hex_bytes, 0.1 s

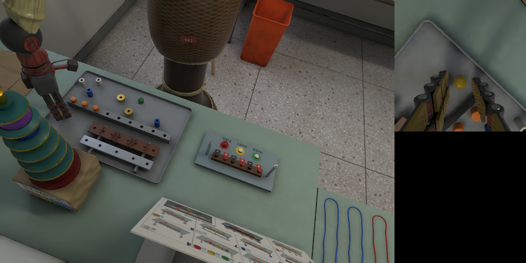R -342 705 490, 0 100 1, -44 -1 90, 36. Base. Camera 743, 11 84 53, 99 -13 0

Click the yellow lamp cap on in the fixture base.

7FE7FE822800800800BB0800800800
